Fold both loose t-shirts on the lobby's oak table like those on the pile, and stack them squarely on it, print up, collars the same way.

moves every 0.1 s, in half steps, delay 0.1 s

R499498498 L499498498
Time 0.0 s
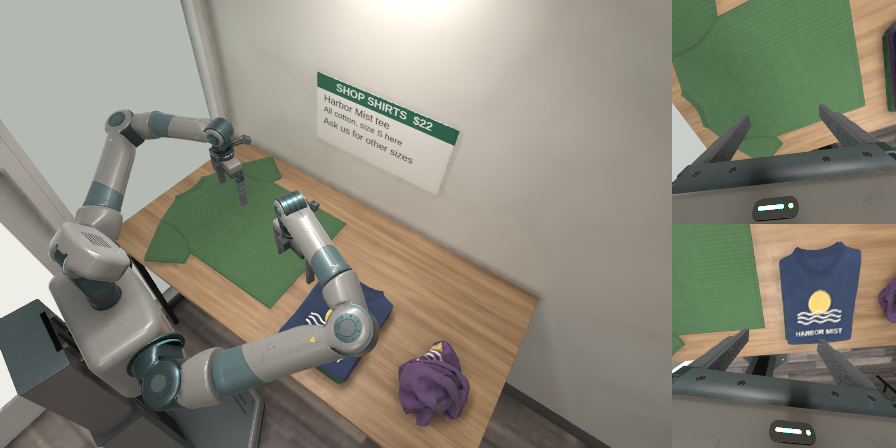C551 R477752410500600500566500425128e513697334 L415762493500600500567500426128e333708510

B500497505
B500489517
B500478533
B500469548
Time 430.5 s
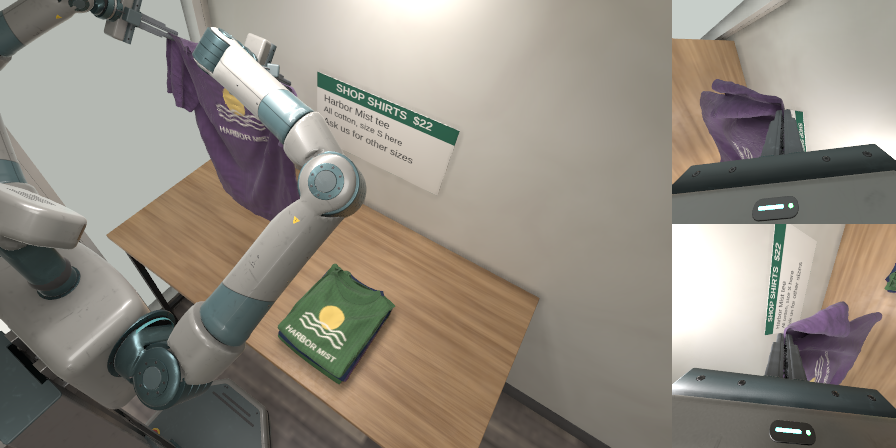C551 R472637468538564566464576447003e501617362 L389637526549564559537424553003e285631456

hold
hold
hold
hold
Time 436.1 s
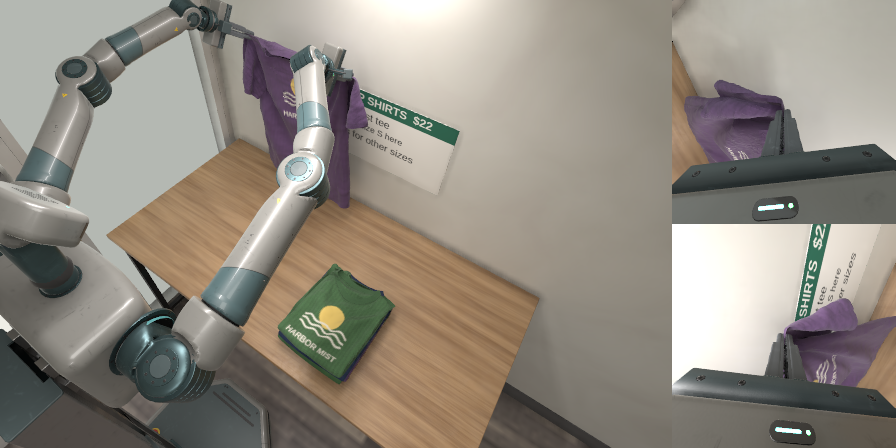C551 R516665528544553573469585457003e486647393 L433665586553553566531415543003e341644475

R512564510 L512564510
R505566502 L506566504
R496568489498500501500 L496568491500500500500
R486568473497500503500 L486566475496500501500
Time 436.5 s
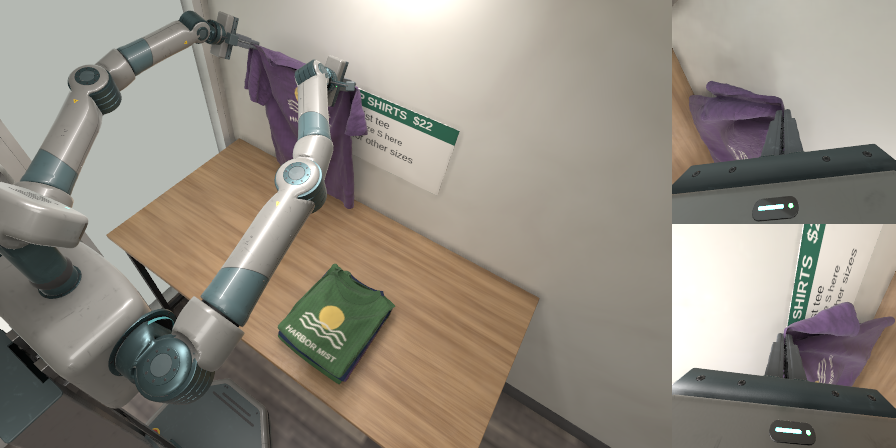C551 R518675531545552573470585457003e484654396 L435675589553552567530415542003e345650477

R472566453494500507500 L472564453493500505500
R461564436490500508500 L459562436488500509500e439498502
R452562424486500509500 L452562424486500509500e431492498
R448564419485500510500 L448564419485500510500
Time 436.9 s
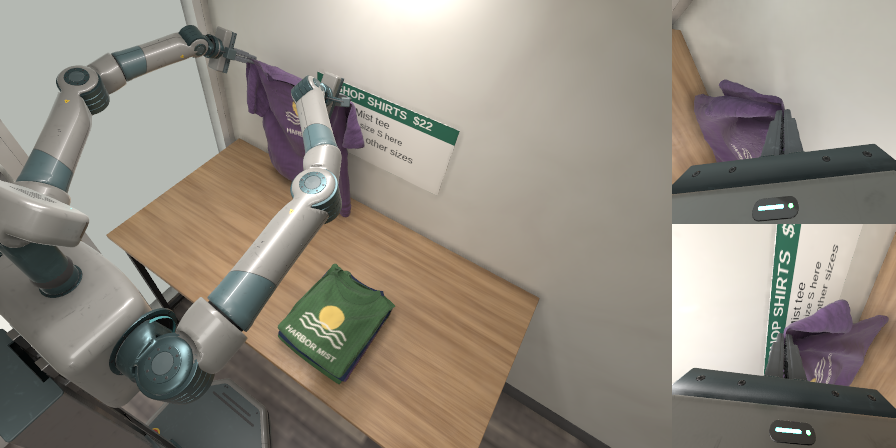C551 R515685526543555571468583455003e493657392 L431685584552555566532417545003e336652478

R450568423485500510500 L450568423485500510500
R454572428485500510500 L452570428485500510500
R457574431485500512500 L455572431486500509500
R458574433485500512500 L455572431486500509500
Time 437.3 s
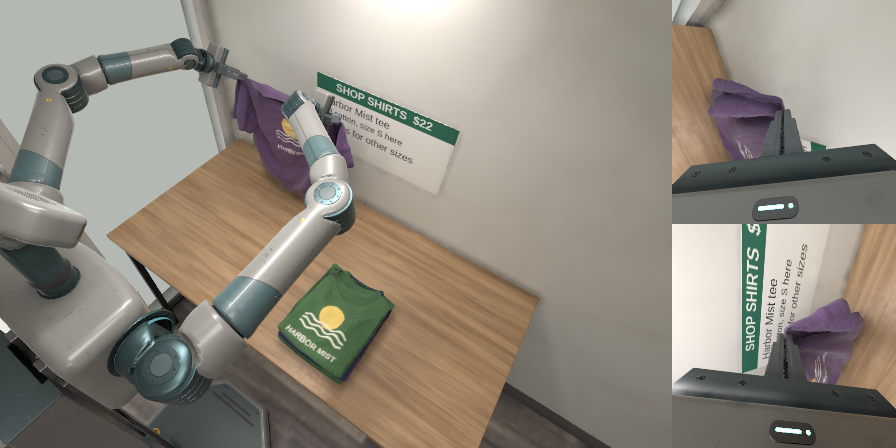C551 R506697513540563566464577448003e501658386 L422697571548564560537423552003e324651477

R457572431487500511500 L456574429486500509500
R454572430486500509500 L456572429486502509500
R454572430486500509500 L454572430487502511500e464512496
R454572430486500509500 L454572430486500509500e466510496
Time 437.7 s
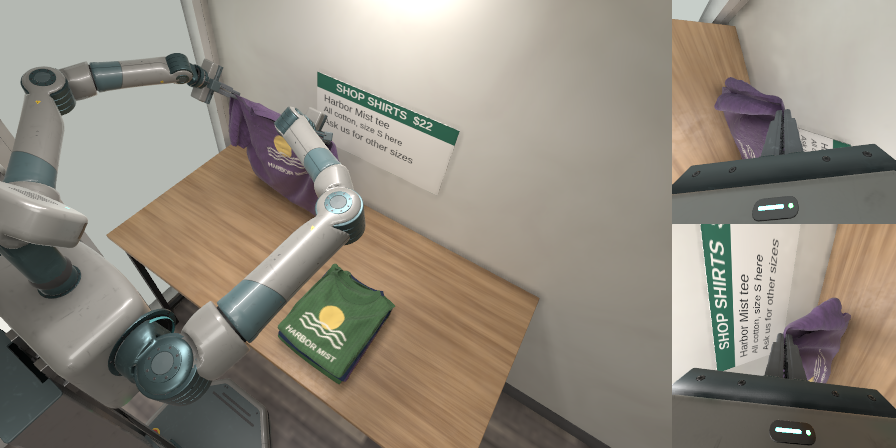C551 R499709503536570562459571443003e506661382 L416709561545570556540429557003e315652476

R454572430486500509500 L454572430486500509500
R454572430486500509500 L454570430486500509500
R454572430486500509500 L454570428486500509500
R454570430486500509500 L452570428486500509500
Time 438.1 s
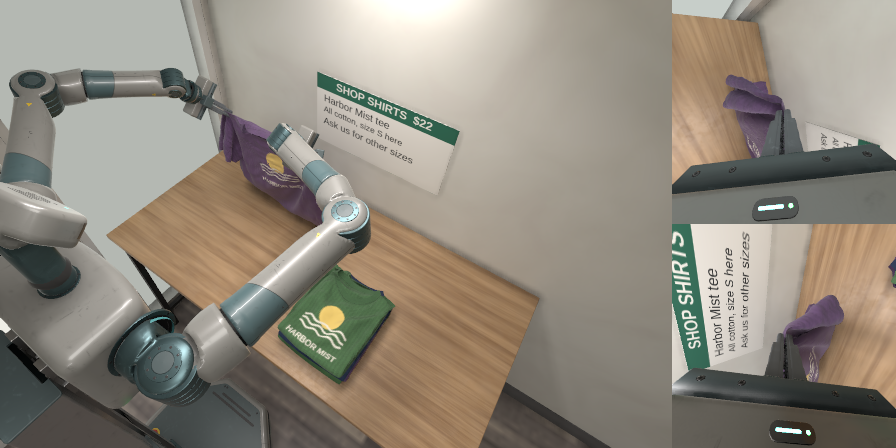C551 R491721492533576556456565438003e510665379 L408721551541576550544435562003e308654475

R454570428488500509500 L452570428488500509500
R454570428488500509500 L452570428488500509500
R454570428488500509500 L454570428488500509500e472518493
R454570428488500509500e509528495 L454570428488500509500e474514493
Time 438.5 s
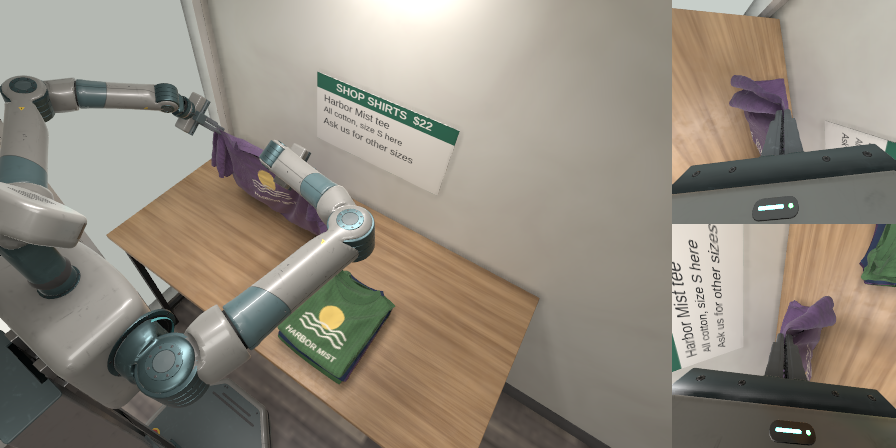C551 R485731483530580552454560435003e512670377 L401731541538580546546440566003e301658473

R454570430488500509500 L454570430488500509500e474524495
R454570430488500507500 L454570430488500509500e468540495
R454572430488500507500 L454572430488500509500e468546495
R455572431488500507500 L455572431490500508500e470542494
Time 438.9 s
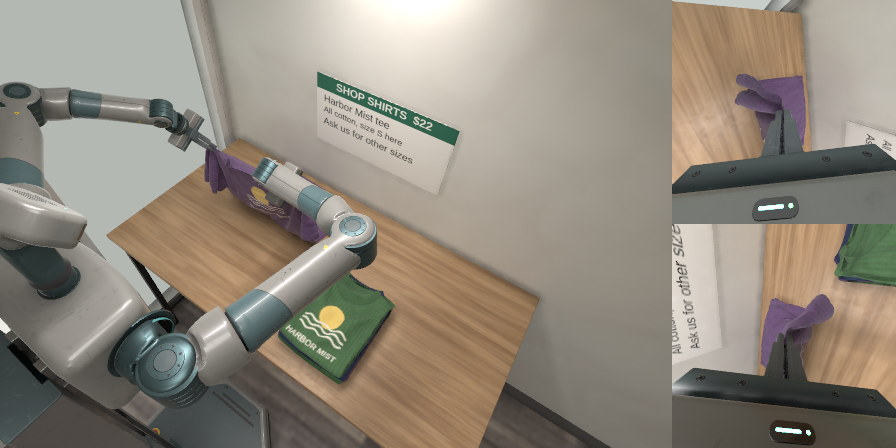C551 R477744471526585546451553431003e514674375 L393744529534585540549448570003e295661472

R455574431490500508500 L455572431489500506500e474532493
R457576431490500508500 L458572433489500506500
R458576433490500508500 L458574433489500506500
R458576433490500508500 L458576433490500508500
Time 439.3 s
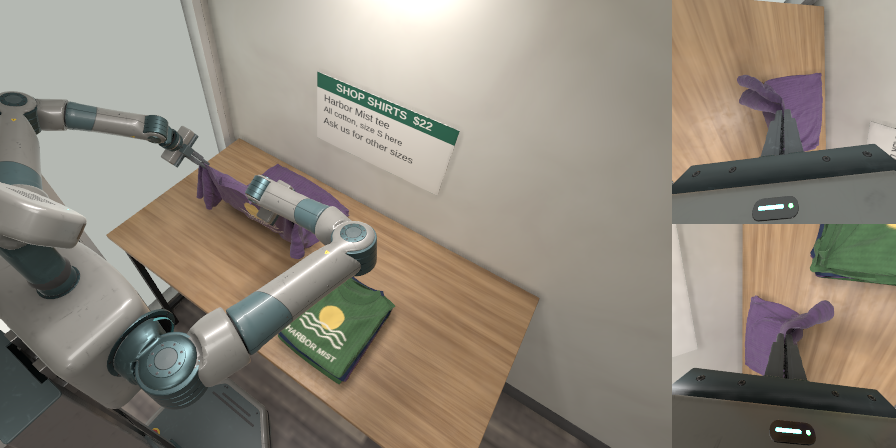C551 R469756461522588541449547428003e515680375 L386756519531588535551453572003e289667470

R456576435490500508500 L456578433490502508500e483542494
R456578435489500506500 L456578435490500508500e483546494
R456578435491500505500 L456576435489500506500e478542491
R456578435491500505500 L457576437491500505500e487536494
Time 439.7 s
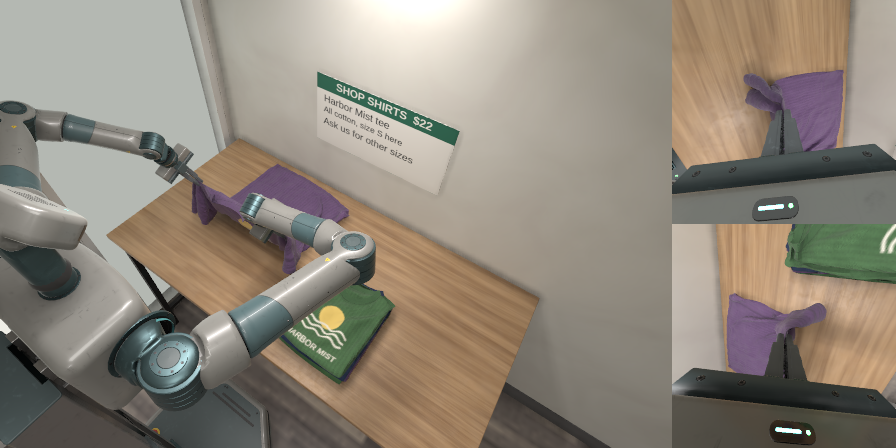C551 R463769451519591536447541425003e515688374 L379769509527591531553459575003e285673469

R459578436492500507500 L459576436491500505500
R460576438492500507500 L459576436491500505500
R460574440492500507500 L460574438491500505500
R460574440491500505500 L460572440491500505500
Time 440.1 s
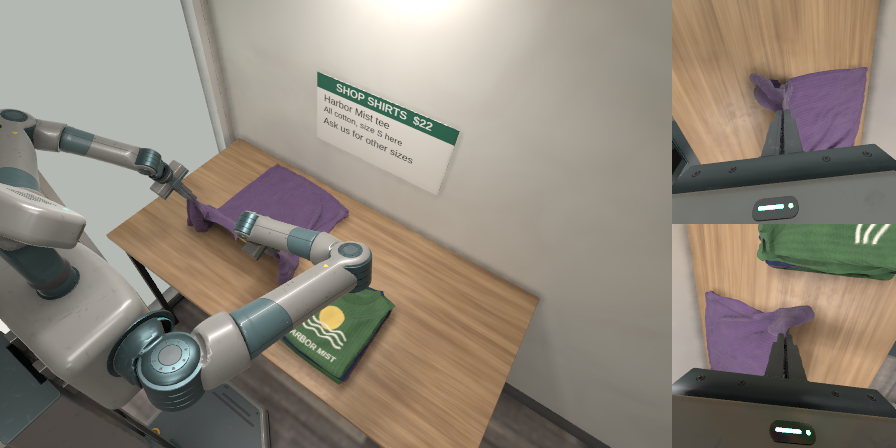C551 R456782441516593532446536424003e514697373 L373782499524593526554465577003e282679467

R460572440491500505500 L463572441493500505500e493538494
R463572441493500505500 L464570443493500505500e493544492
R464570443493500505500 L464570443493500505500e491538493
R464570445495500504500 L462568446493500505500
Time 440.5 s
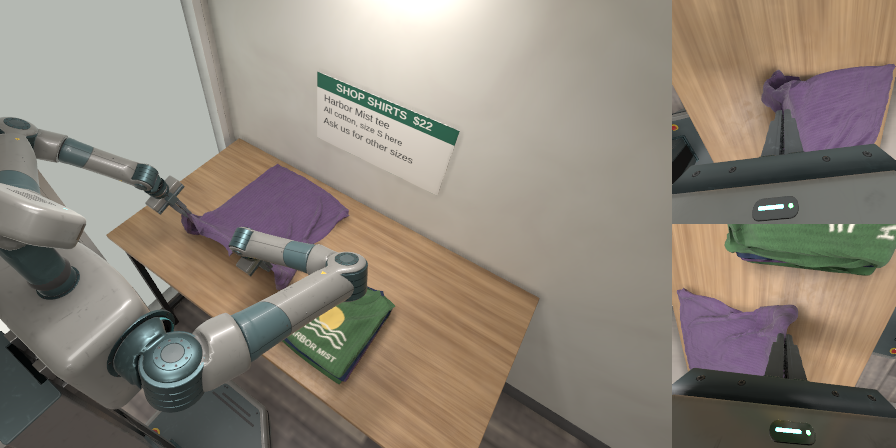C551 R450794432514595528445531422003e512706372 L367793490522595522555469578003e280684466

R465568447495500504500 L465566447495500504500
R466566449495500504500e483548494 L466564449495500504500
R468562450495500504500 L468562450
R470556454 L470558454497500503500
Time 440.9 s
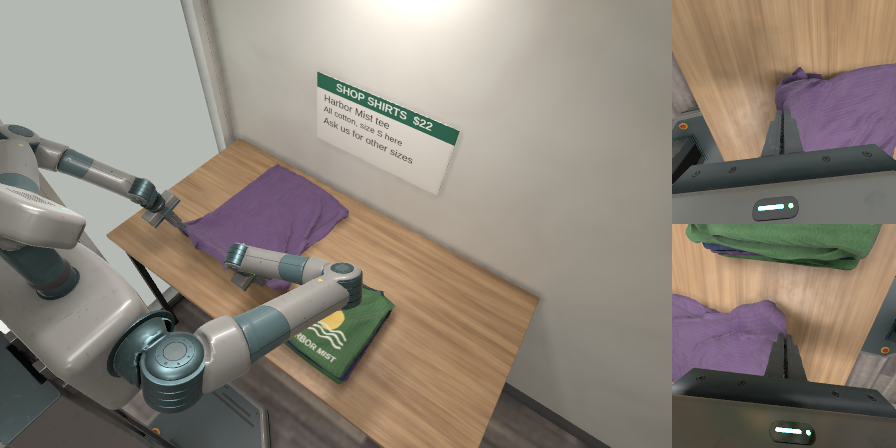C551 R444805424512596525444527422003e510715371 L361804482520596519555473579003e279689465

R472554455497500503500 L470554456497500503500
R474550459497500503500 L473550457
R474548460 L476548460496500501500e496536491
R477544462 L477544462
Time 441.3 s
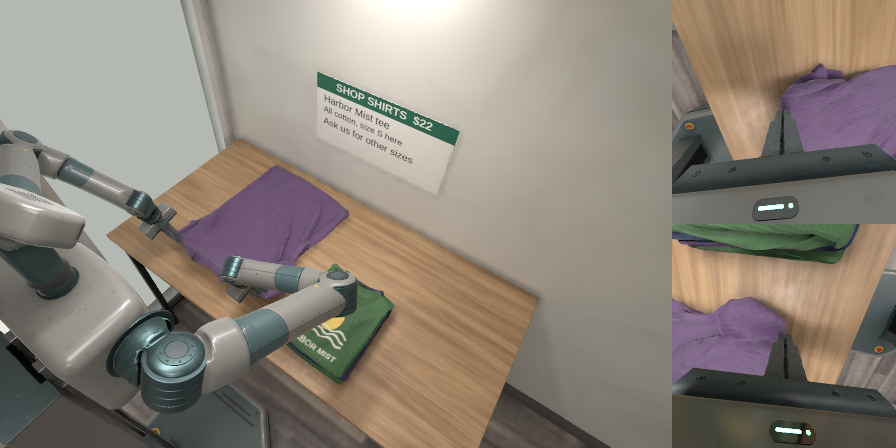C551 R440813418510597524444525421003e507722369 L357812477518597518556475579003e278694464

R482536468498500501500 L480536469
R485526476 L485526476
L491514486
R496508491
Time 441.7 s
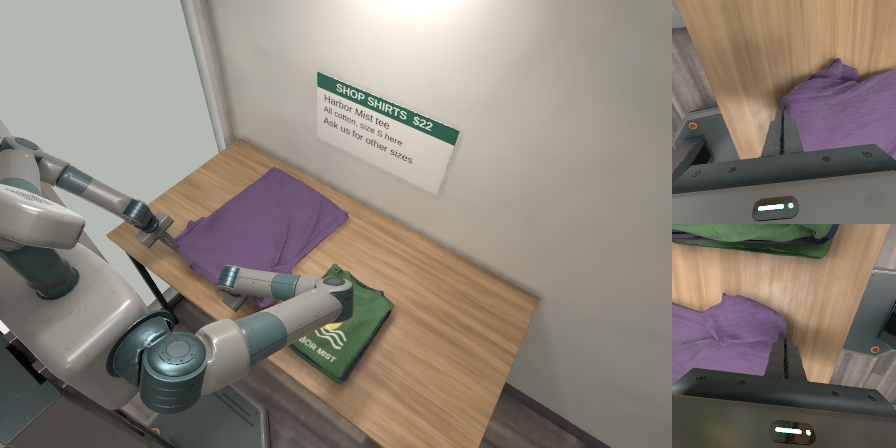C551 R436820413510597523444524421003e505728368 L353819471518597517556476579003e277698462

hold
R500500496
hold
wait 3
R502500499
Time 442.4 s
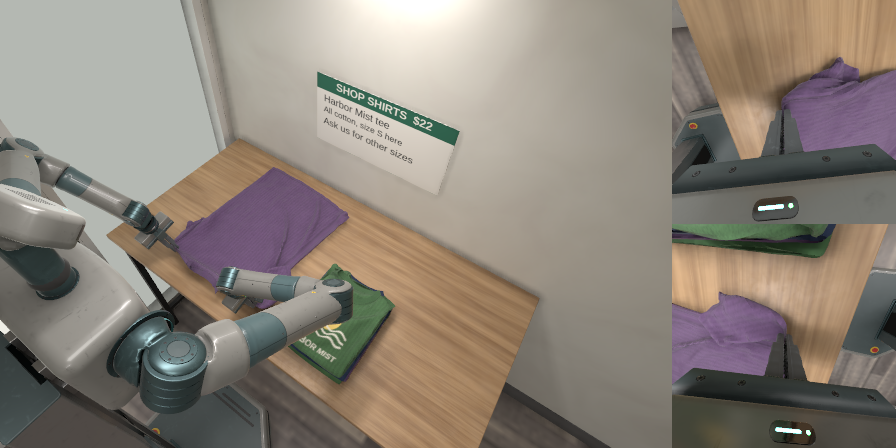C551 R436820413510597523444524421003e505729368 L353820471518597517556476580003e277699462

hold
hold
hold
R499498498 L501498497
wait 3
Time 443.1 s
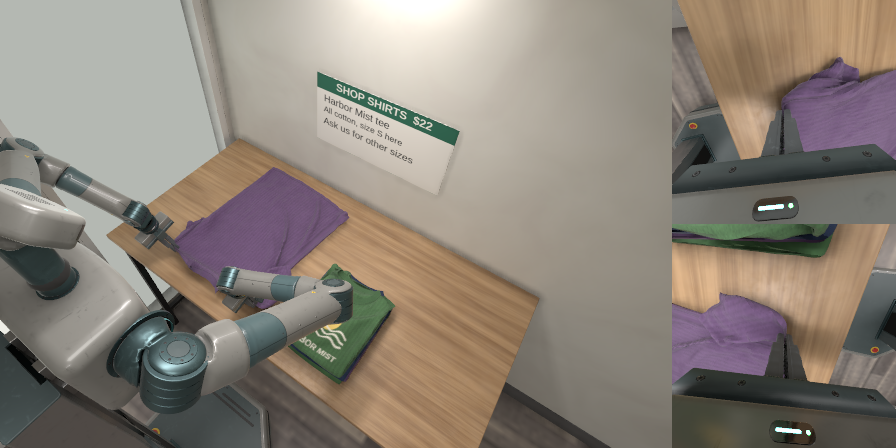C551 R436820413510597523444524421003e505729368 L353820471518597517556476579003e277699462

hold
R500502494499498498500 L498504494501500502500
R496508491 L496512491503500503500
R494518485498500494500 L493520488504498505500
R493526481500500494500 L491526482506498504500
R490526480499502492500 L490526480506498504500
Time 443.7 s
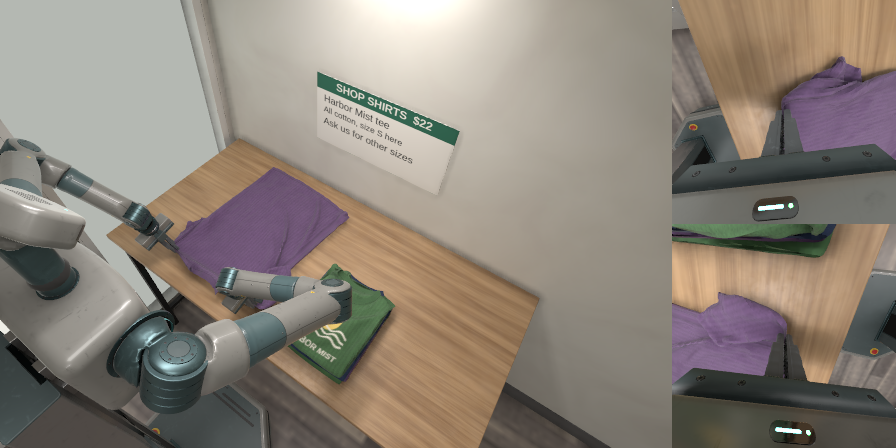C551 R436821413510597522445524420003e504729368 L353821471517597517556476579003e278700462

R493522481500502494511 L491522482506498504511
R492512484 L492512484
R494504485499500498517e492502507 L493504488503500501515
hold
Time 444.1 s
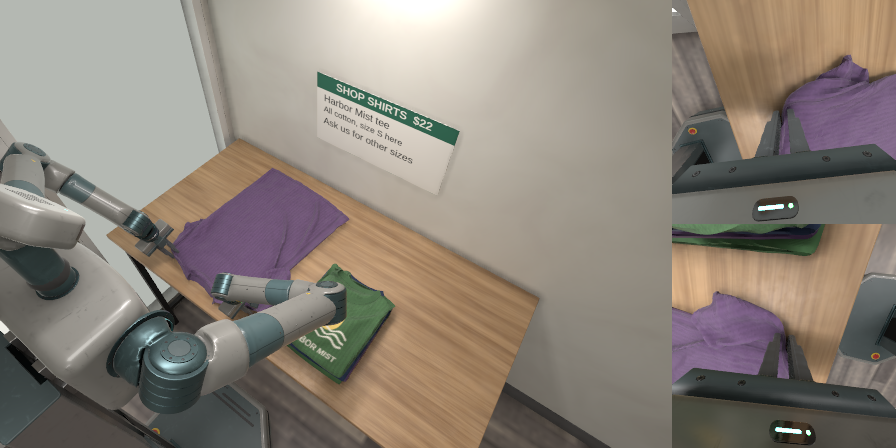C551 R435825410514597522445526421014e501733368 L351826468515597520555475579014e279704462

R498496494 L497496493
hold
hold
hold
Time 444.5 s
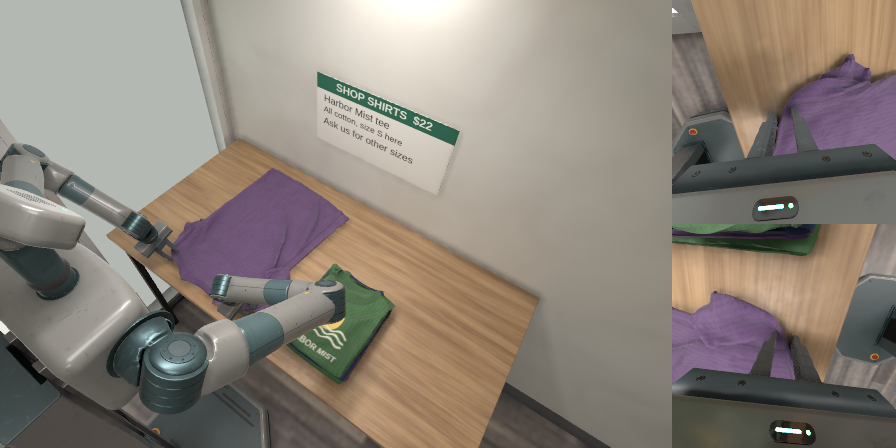C551 R434826409515597521445526421028e500733369 L350826467515597521556474579028e278704461

R498492494 L499490496
R497484493498500501503 L498484494499500503503
R496472491497500503500 L496472491497500503500
R496462489495500504500 L496462489495500504500
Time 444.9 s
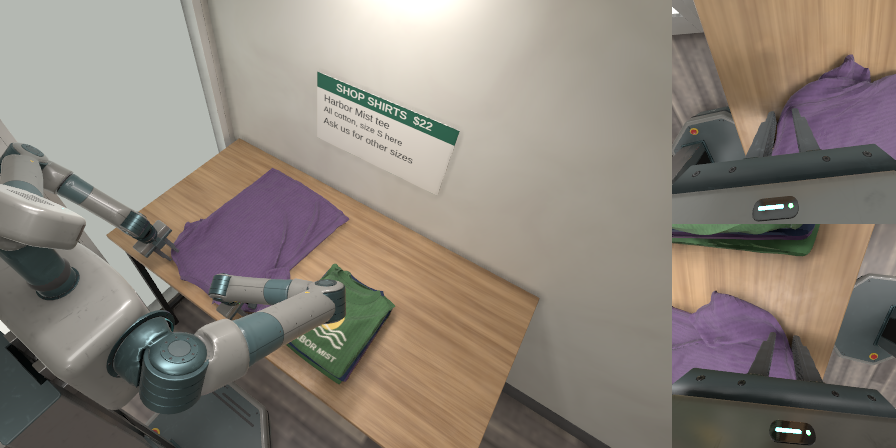C551 R434824408515597521445525420031e500732369 L350825467514597521556475579031e278703461

R496456489495500504500 L494454489495500504500
R497452493493500505504 L495450493493500505504e490466502
R501448504493500505500 L497448503493500505500
R509444514491500505500 L500446517491500505503
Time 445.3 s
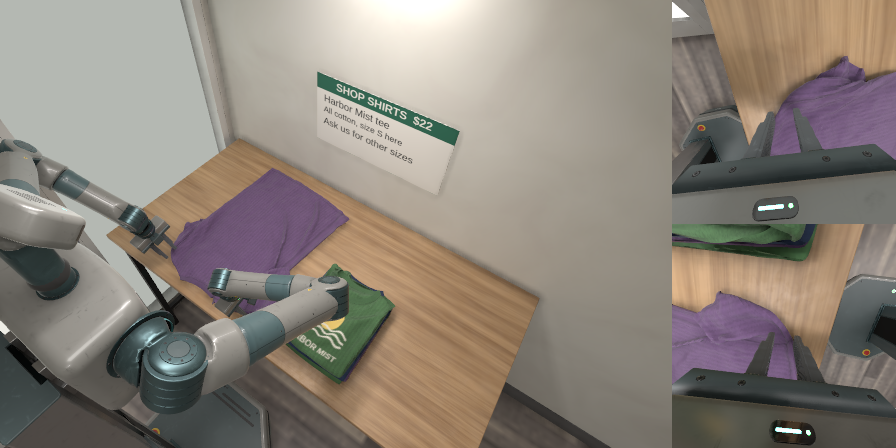C551 R433819407512597518445522420035e502729370 L349819466512598518556478580035e275699461

R518440532489500506500 L501444536490500508500
R528438545488500509505 L501442553490500508500
R536444555488500509500 L502448563490500508500
R540454560490500508500 L505460569490500508504
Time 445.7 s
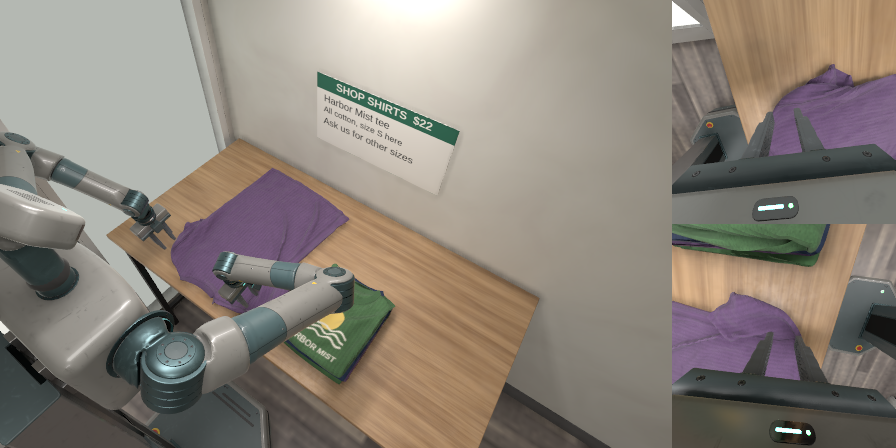C551 R436808413509599512444515419040e505722372 L349809472508599512557485581038e275694461

R544466565492500507500 L508476572490500508500
R548476570492500507500e511458511 L509488576492500507500
R555484578491500505500 L513498580491500505500
R561486584491500505503 L515504586491500505504e558496534
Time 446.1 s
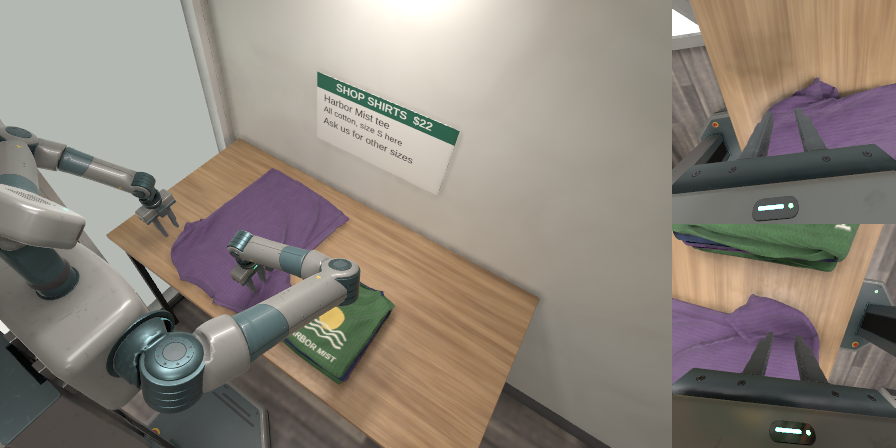C551 R442804422505600507443509418040e508714373 L350806482505600507557491581042e278690464

R563488587493500505500 L516508588493500505500
R564490589494500507500 L516510588494500507500
R561492582 L516508582496500506500
R555492573497500503500 L514508572495500504504
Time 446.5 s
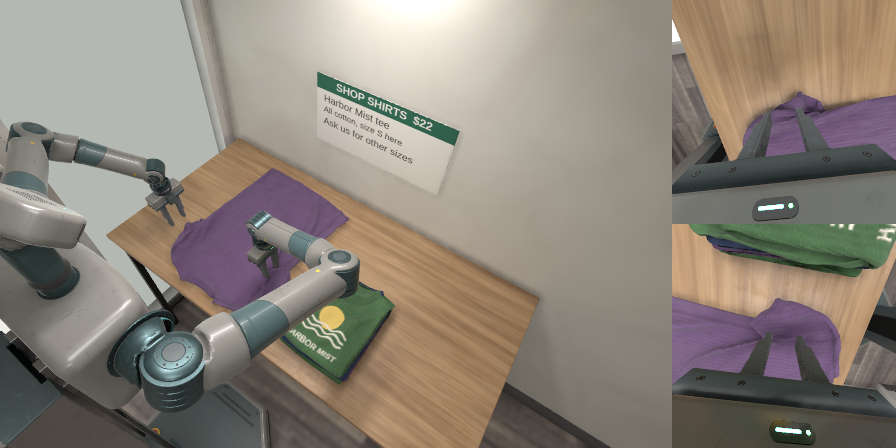C551 R453802438502600502443502418043e507709376 L352807498501600502558498582046e286690469

R543494557497500503500 L512506555
R531494542499500503503 L509504540499500503500
R517496523 L504502522
hold
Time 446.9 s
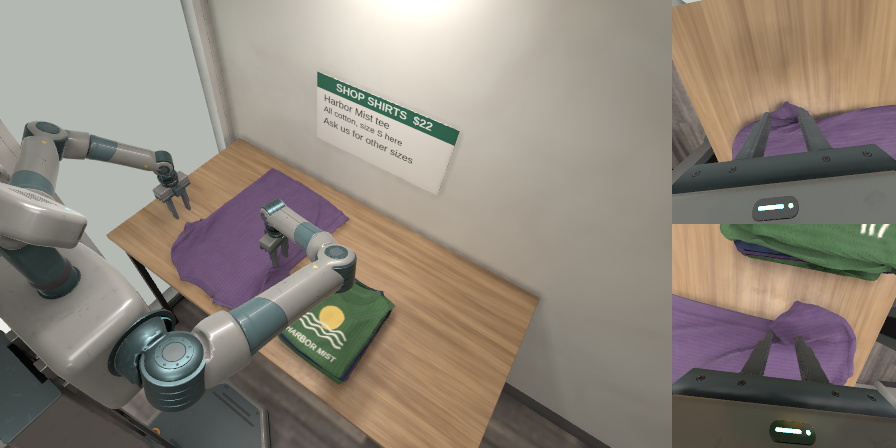C551 R459801447500600500443500418043e505708379 L354809507500600500558500582050e293692472

R504498500
hold
hold
hold
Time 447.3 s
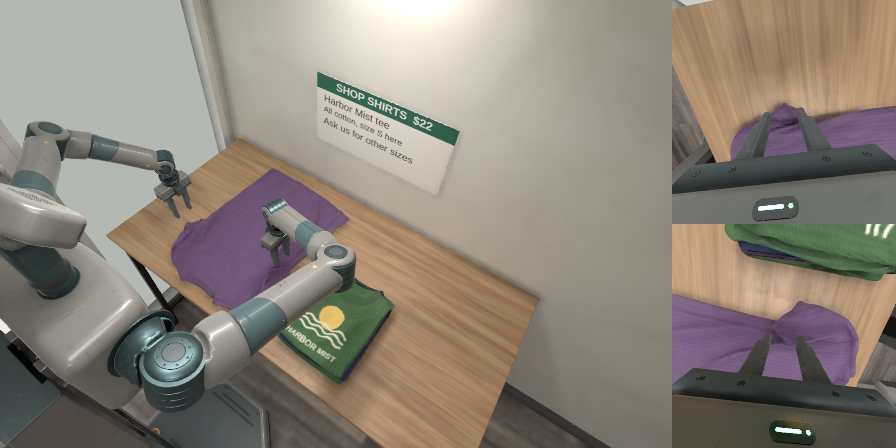C551 R460801448500600500443500418046e505708379 L354809508499600500558500582050e295692472

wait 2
L503508497
L505520496
L509538496
L514554497
L513562495
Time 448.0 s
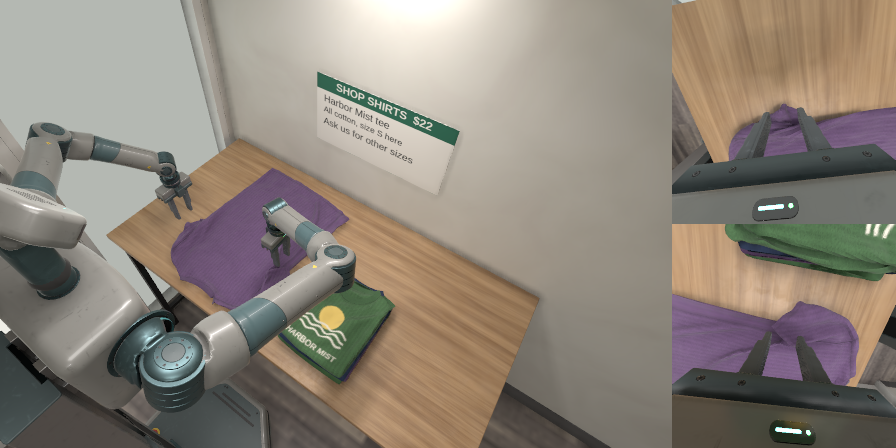C551 R460801448500600500443500418046e505708379 L355812508499600500558500582050e296694473

L511562496e541536508
L507558495e536534504
L503552497e533532503
L500542496e526528501
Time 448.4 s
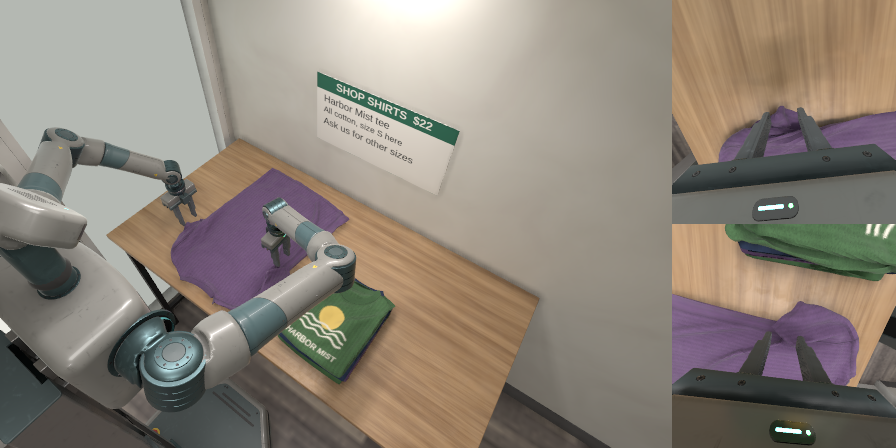C551 R460801448500600500443500418046e505708379 L357821508499600500558501582050e302699474

L501532497
L501520497
L501508497
hold
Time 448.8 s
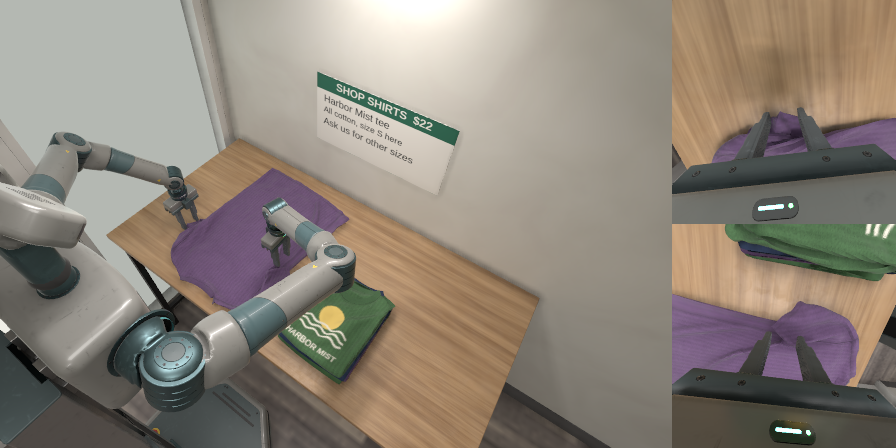C551 R460801448500600500443500418046e505708379 L357828508499600500558501582050e305703474

L500502496500500500490
L500502496500500500490
L499502498500500500503
hold
